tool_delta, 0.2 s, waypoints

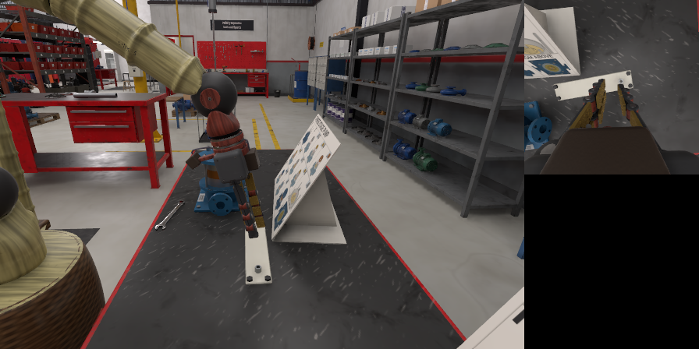R -18 325 543, 24 97 1, -8 4 -100, 25. Camera 435, 0 36 93, 100 -1 0

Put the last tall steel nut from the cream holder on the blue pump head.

R504524536498481484500
